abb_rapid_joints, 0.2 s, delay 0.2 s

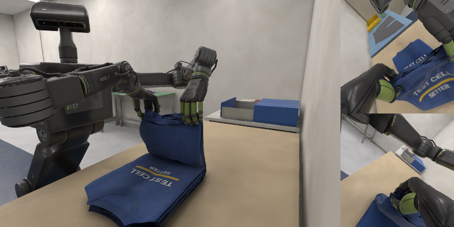R joints 88 17 -79 119 83 -55 15, 294 128 1027, -1 16 -99, 0 99 16, 1, tips 24 45 120, 23 67 128, 9 57 129, -13 71 122, -27 73 110. L joints 91 38 -74 85 108 -86 -40, 493 136 1044, -1 17 -99, 0 99 17, 5, tips 17 -44 120, 21 -64 126, 4 -62 125, -13 -58 122, -28 -58 109. Torso joints 403. Base. Camera 785 -455 1202, -53 83 -21, 84 54 0
T_ROB_R: MoveAbsJ [87.7,17.0,-79.3,119.0,82.8,-54.7,14.8], vmax, fine, tool0;
T_ROB_R: g_MoveTo 1.4;
T_ROB_R: Set_thumb [24.3,45.5,120.0];
T_ROB_R: Set_index [22.6,66.6,127.8];
T_ROB_R: Set_middle [8.7,57.1,129.0];
T_ROB_R: Set_ring [-12.7,70.6,121.6];
T_ROB_R: Set_little [-27.2,72.7,109.5];
T_ROB_L: MoveAbsJ [91.0,37.8,-74.0,85.3,107.7,-86.2,-40.4], vmax, fine, tool0;
T_ROB_L: g_MoveTo 4.8;
T_ROB_L: Set_thumb [17.3,-43.5,120.5];
T_ROB_L: Set_index [20.9,-64.4,125.5];
T_ROB_L: Set_middle [4.5,-62.1,125.2];
T_ROB_L: Set_ring [-12.6,-57.5,122.2];
T_ROB_L: Set_little [-27.9,-58.5,109.5];
Set_torso [403.1];
Set_base [0.0,0.0,0.0];

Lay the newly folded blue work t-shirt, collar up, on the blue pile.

T_ROB_R: MoveAbsJ [81.7,26.3,-80.4,125.7,79.1,-49.7,11.2], vmax, fine, tool0;
T_ROB_R: g_MoveTo 0.0;
T_ROB_R: Set_thumb [18.5,62.8,111.6];
T_ROB_R: Set_index [21.4,55.6,125.2];
T_ROB_R: Set_middle [5.2,39.3,119.7];
T_ROB_R: Set_ring [-12.7,70.4,121.6];
T_ROB_R: Set_little [-27.1,73.3,109.5];
T_ROB_L: MoveAbsJ [90.7,32.1,-78.6,85.5,103.9,-82.8,-36.1], vmax, fine, tool0;
T_ROB_L: g_MoveTo 0.0;
T_ROB_L: Set_thumb [18.2,-62.3,111.0];
T_ROB_L: Set_index [20.2,-45.4,118.6];
T_ROB_L: Set_middle [4.9,-52.4,121.3];
T_ROB_L: Set_ring [-12.3,-56.7,121.3];
Set_base [-0.1,0.1,0.0];
